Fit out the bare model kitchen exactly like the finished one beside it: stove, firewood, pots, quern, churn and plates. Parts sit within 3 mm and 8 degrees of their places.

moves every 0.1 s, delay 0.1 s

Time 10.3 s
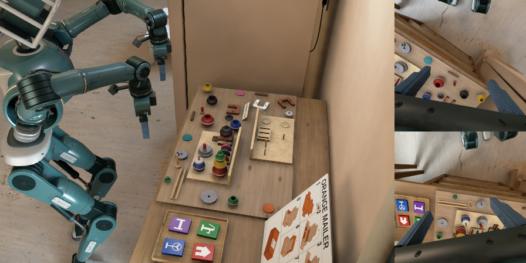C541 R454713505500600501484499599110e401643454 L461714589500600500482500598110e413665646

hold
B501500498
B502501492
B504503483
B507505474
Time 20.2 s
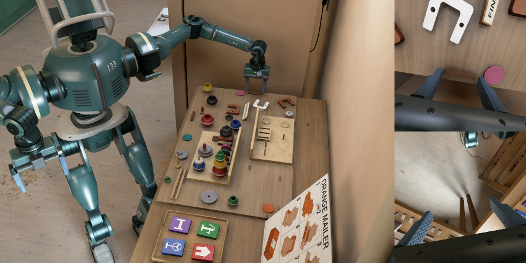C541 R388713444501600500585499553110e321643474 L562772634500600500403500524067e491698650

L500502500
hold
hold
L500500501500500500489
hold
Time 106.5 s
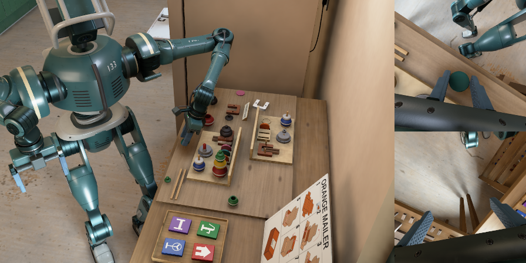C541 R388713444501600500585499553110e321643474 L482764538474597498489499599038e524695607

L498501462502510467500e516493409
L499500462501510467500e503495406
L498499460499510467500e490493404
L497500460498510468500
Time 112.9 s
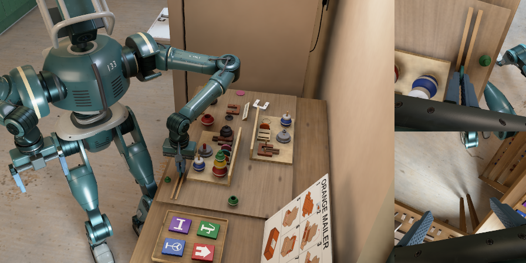C541 R388713444501600500585499553110e321643474 L482766505500600501402500521005e525696564

hold
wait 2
L500490500
L501479501500499500500
L505467504500497500500
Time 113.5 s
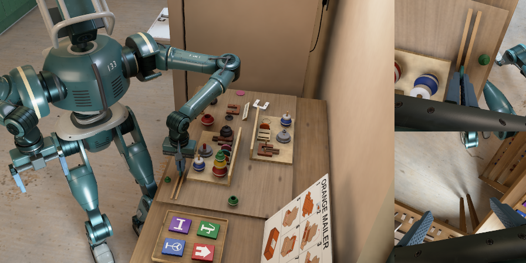C541 R388713444501600500585499553110e321643474 L482762505500600500402500520005e525694564

L512459508500494500500
L523459514500488500500
L533464521500482500500
L541473526500477500500
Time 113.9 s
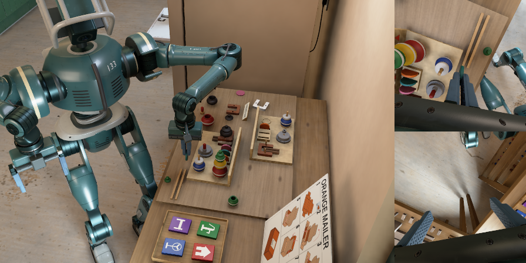C541 R388713444501600500585499553110e321643474 L494743512500600500400500498005e527688577

L546482529501475500500
L548490530501474500500
L549495530500473500500
L549499531500474499500
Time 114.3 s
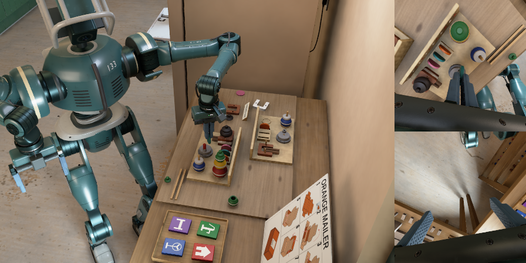C541 R388713444501600500585499553110e321643474 L515739525499600500409499459005e527689597

L549502531500474499500
L549504531500473499500
L549505531500473500500
L549507531501474500500
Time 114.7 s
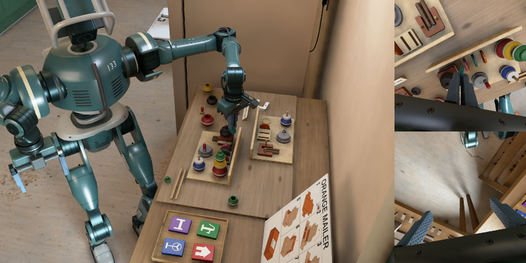C541 R388713444501600500585499553110e321643474 L534741537499600499429499429005e523691611

L548510529501475499500
L547513529500474499500
L545517529500475500500
L540523525500478500500
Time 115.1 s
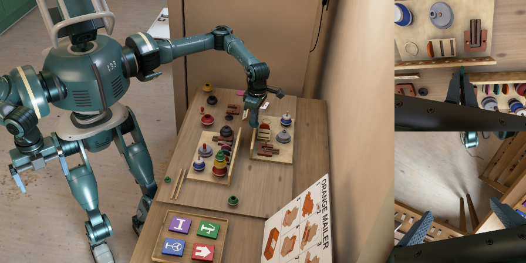C541 R388713444501600500585499553110e321643474 L557747551499600500465500406005e521693616

L533527520500483499500
L520526513500489499500
L509520505
L502511501500499499500
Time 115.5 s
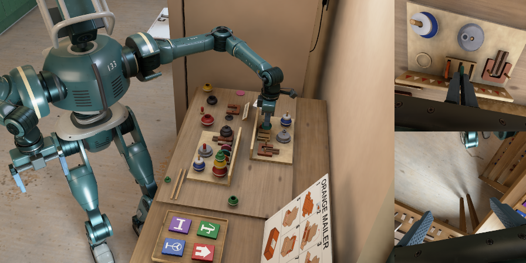C541 R388713444501600500585499553110e321643474 L565757556500600500479500402005e521694616

hold
L500500500500500500500
hold
hold
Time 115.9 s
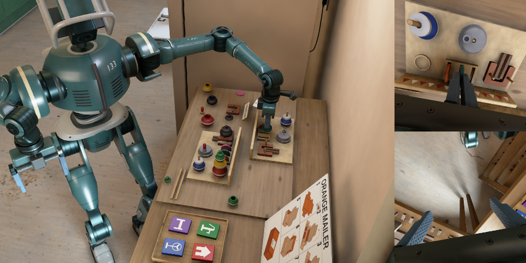C541 R388713444501600500585499553110e321643474 L565758556500600500479500402005e521694616

L498503499500499500500
L496507499
L495509500501499501500
L495508501
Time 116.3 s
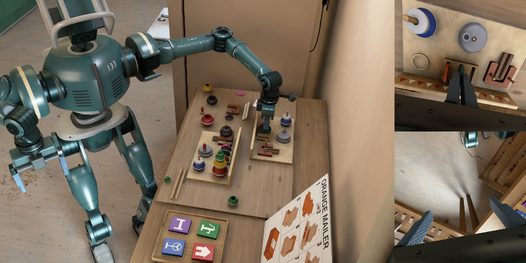C541 R388713444501600500585499553110e321643474 L564760556500600501480501402005e521694616

L496509500
L499508500
L500505500
hold
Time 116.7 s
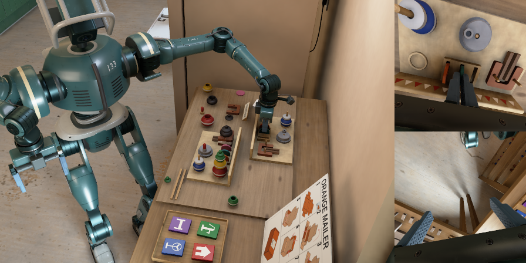C541 R388713444501600500585499553110e321643474 L563763556499600501480501402005e521695616

hold
L500501500500500500513
hold
hold
hold
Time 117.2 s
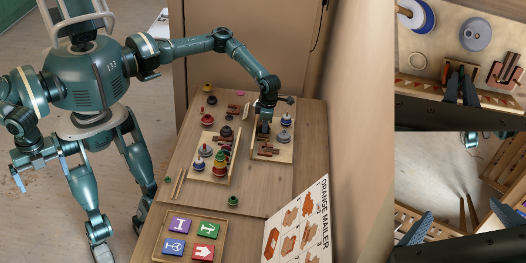C541 R388713444501600500585499553110e321643474 L563763556499600501480501402018e521695616

hold
hold
L500492500
L500481500
L500469500
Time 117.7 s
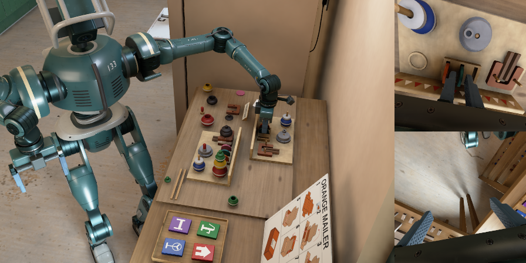C541 R388713444501600500585499553110e321643474 L563761556499600501480501402018e521694617

L501459500
L500455500
L500457500
L500467500
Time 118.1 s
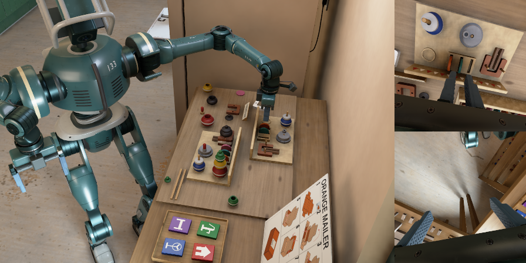C541 R388713444501600500585499553110e321643474 L563743556500600501480500402018e521693617

L500478500
L500489500
hold
hold
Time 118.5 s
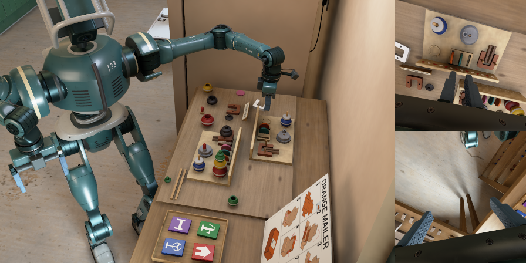C541 R388713444501600500585499553110e321643474 L563735556499600501480501402018e521692616

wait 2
B500499501
B504495510
B510488525
B516481541
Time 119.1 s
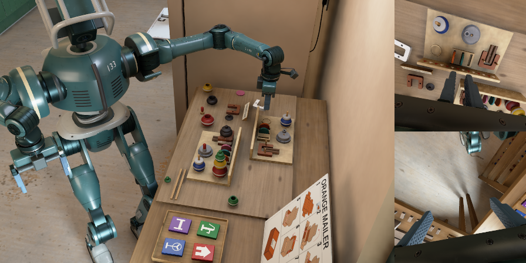C541 R393713440501600500582499557110e323643468 L562735561499600501485501401018e518692618

B521475552
B524472558
B523473556
B519477548
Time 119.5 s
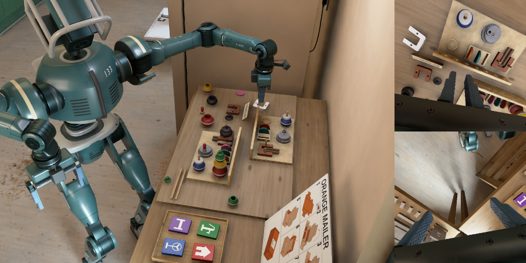C541 R410713426501600501571499570110e336643443 L556735574499600501502501400018e503692623

B514484534
B507492518
hold
hold
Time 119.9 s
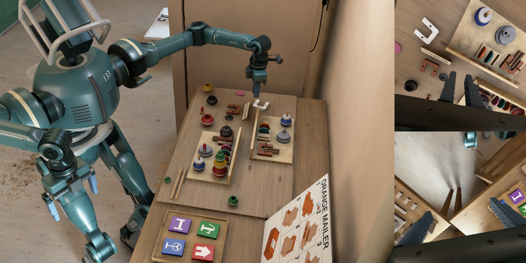C541 R415713423500600501568499574110e343643433 L554735578499600501507501400018e497692625

hold
hold
hold
hold
L501498504500497500540
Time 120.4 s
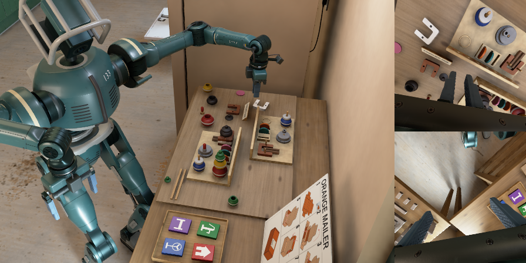C541 R415713424501600500568499573110e343643434 L554735578499600501507501400018e497692625

L503498509500492500540
L506507518500483500540
L509519526500475500540
L512528532500471499536
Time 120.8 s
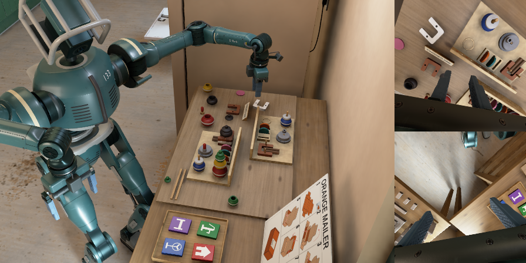C541 R415713424501600500568499573110e343643434 L556738585499600500531501405049e496692627

L512532534500469499500
L512533534500468500500
L512533534500469500500
L511533531500471499500
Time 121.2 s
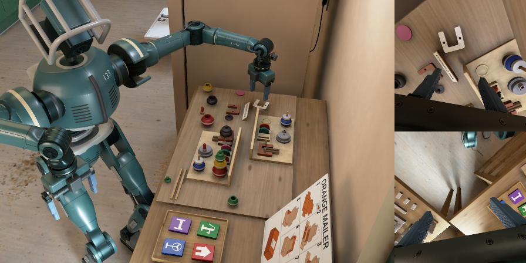C541 R415713424501600500568499573110e343643434 L561751598499600500567501425076e494693629

L509532528500474499500
L507525519500482499500
L504517511500490500500
L502508504500496500500
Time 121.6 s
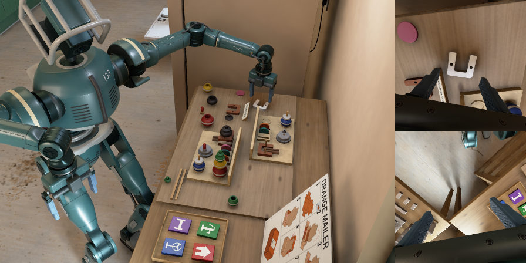C541 R415713424501600500568499573110e343643434 L565764609500600500588500453076e494694628

L500502501
hold
hold
L501508501500499500500
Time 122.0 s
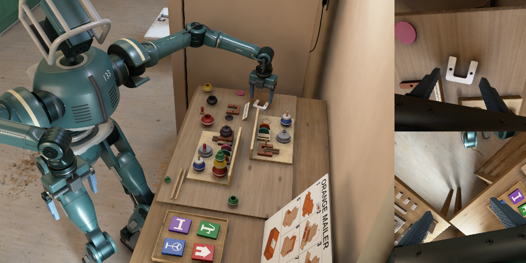C541 R415713424501600500568499573110e343643434 L565764609500600500589500454076e494694628

L501516501
L501518500500499500500
L500515500
L500509500
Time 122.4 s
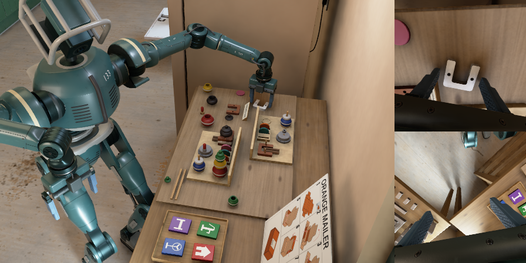C541 R415713424501600500568499573110e343643434 L565772610500600500589500455076e496696627

hold
L500500500
hold
L500500500500500500480
hold
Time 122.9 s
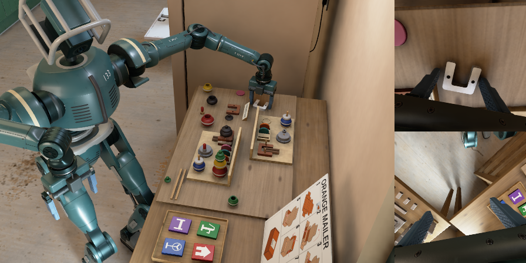C541 R415713424501600500568499573110e343643434 L566772610500600500589500455073e496696627

hold
hold
hold
hold
L500491500500500500495
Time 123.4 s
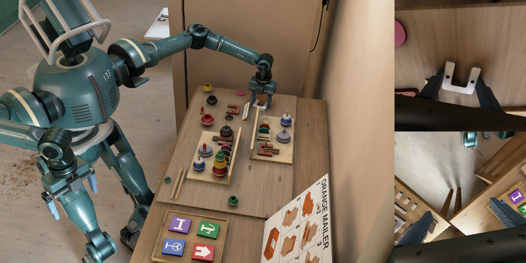C541 R415713424501600500568499573110e343643434 L566772610500600500589500455059e496696626

L500481498500501500500
L499470491500504500500
L499463481500509500500
L499465468500516500500
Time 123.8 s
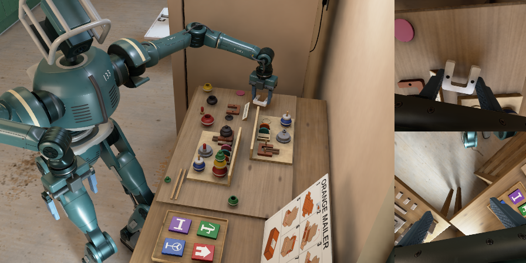C541 R415713424501600500568499573110e343643434 L565760605500600500586500449059e494694628

L498473456500522500500
L498481448500526500500
L497487445500527500500
Re501500500 L497493444500527500500e517498478
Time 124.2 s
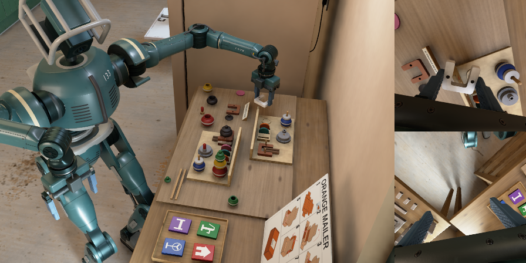C541 R415713424501600500568499573110e343643434 L564751584500600500562500421059e499694622

L497496443500528500500e518497474
L498498444500528500500e518499472
L497501444500528500500e519500469
L498503444499528500500
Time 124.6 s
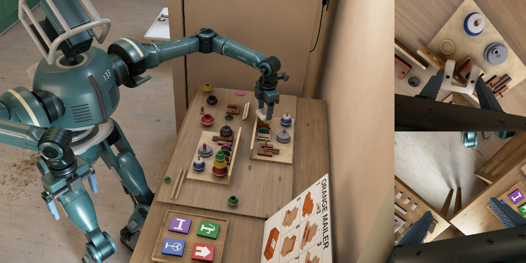C541 R415713424501600500568499573110e343643434 L562750559500600500523500403059e507694609

L498505445499527500500
L497510449500525500500
L498513457500521500500
L499515471500514500500
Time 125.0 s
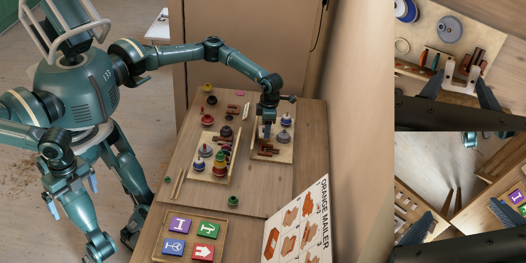C541 R415713424501600500568499573110e343643434 L561754537500600500485500401059e513695594

L499515486500507500500
L499509496
L500503499
hold
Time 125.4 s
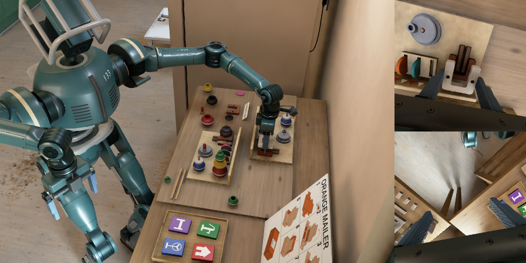C541 R415713424501600500568499573110e343643434 L561758533500600500479500402059e514697591

hold
L500504500
L500509500
L500512500
L500513500
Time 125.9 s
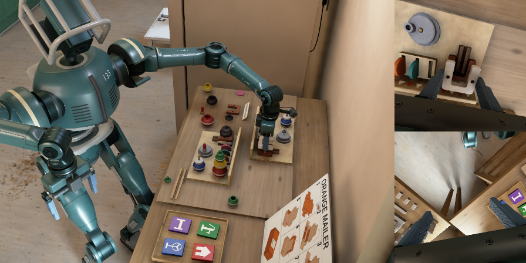C541 R415713424501600500568499573110e343643434 L561761533500600500479500402059e514698590

L500513500
L500510500
L500505500
L500501500
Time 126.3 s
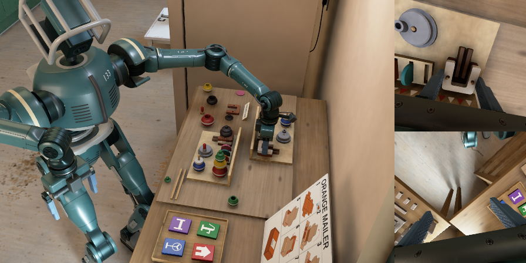C541 R415713424501600500568499573110e343643434 L561766533500600500479500402059e514700590

hold
hold
L500500500500500500516
hold
hold
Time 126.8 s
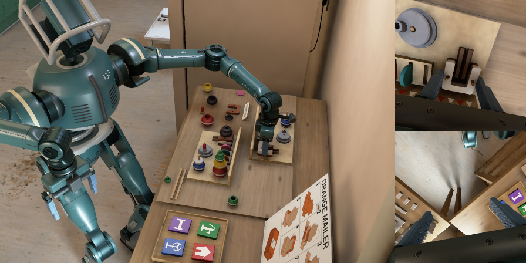C541 R415713424501600500568499573110e343643434 L561766533500600500479500402073e514700590

hold
hold
hold
L500492500
L499482503
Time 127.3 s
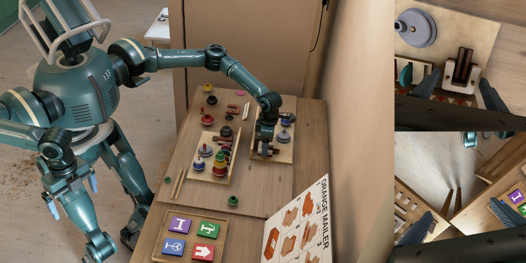C541 R415713424501600500568499573110e343643434 L561765533500600500479500402075e514699590

L495476515
L490477529
L485482544
L481489554
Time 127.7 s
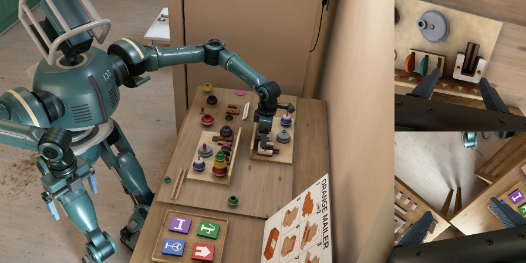C541 R415713424501600500568499573110e343643434 L558756542500600500479500402075e510696603

L479495558
L479499558
L480502558
L480504557
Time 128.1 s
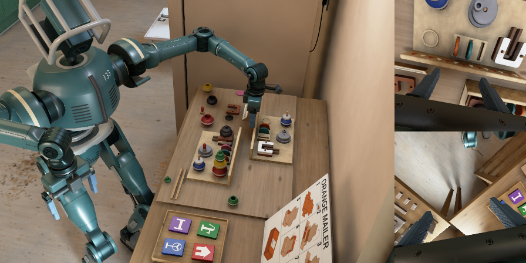C541 R415713424501600500568499573110e343643434 L549754567500600500479500402075e497694625

L480507557
L481511556500499500500e463497532
L483517549e468498525
L486522540e475499517
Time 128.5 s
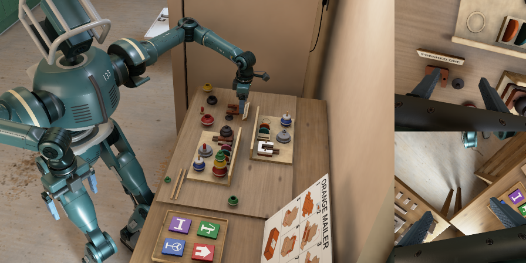C541 R415713424501600500568499573110e343643434 L540759594500600500480500402075e481692639

L491522524
L496519511
L499511503
hold
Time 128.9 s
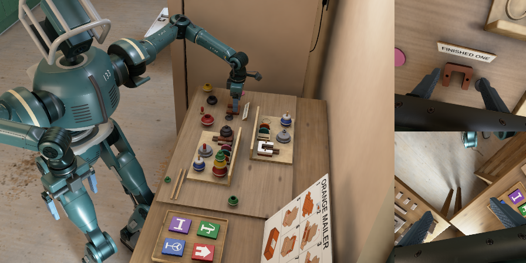C541 R415713424501600500568499573110e343643434 L538767601500600500480500402075e478692642

L500500500
hold
L500500500500500500492
hold
hold
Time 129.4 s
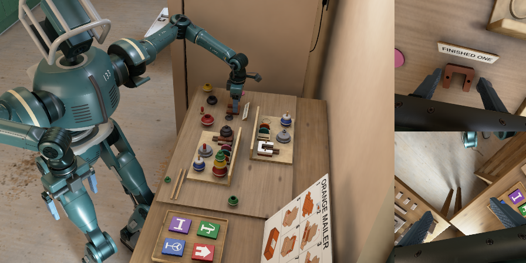C541 R415713424501600500568499573110e343643434 L538767601500600500480500402067e478692642

hold
L500501500
L500505501500499501500
L500510501
L500513501
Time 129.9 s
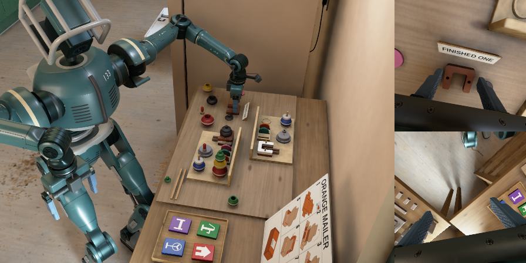C541 R415713424501600500568499573110e343643434 L538770602499600500481500402067e479692641

L500511500500499500500
L499507500
L500502500
hold
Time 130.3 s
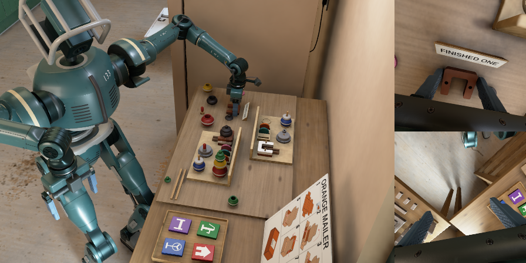C541 R415713424501600500568499573110e343643434 L538772602499600500482500402067e479692641

hold
L500500500500500500489
hold
hold
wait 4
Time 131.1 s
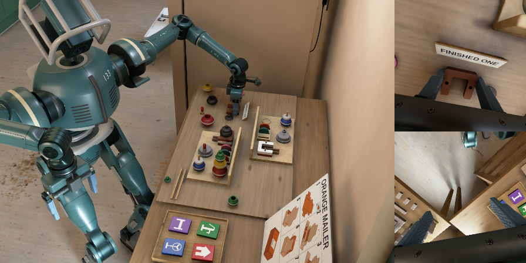C541 R415713424501600500568499573110e343643434 L538772602499600500482500402059e479692641

hold
L500500500500500500495
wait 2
L500490500500501500500
L501480498500503500500
L503475490500513500500
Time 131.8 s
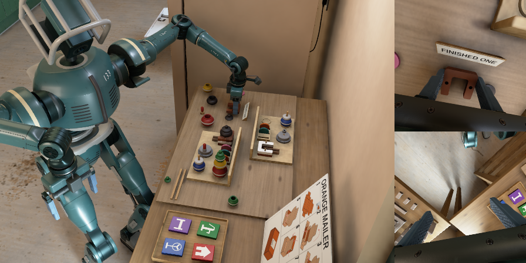C541 R415713424501600500568499573110e343643434 L538766601499600500477500403059e478692641

L505474482501524500500
L507478477501530500500
L508484475500533500500
L508489475500534500500
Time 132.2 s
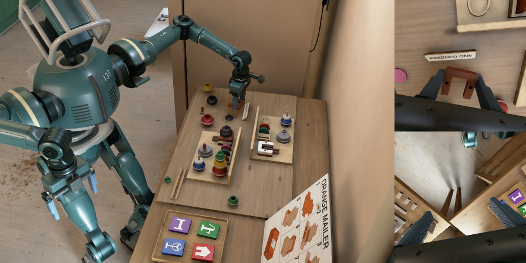C541 R415713424501600500568499573110e343643434 L541758592500600501441500420059e483692638

L508492475500534500500
L508493475500534500500
L508494475500534500500
L508495475500534500500
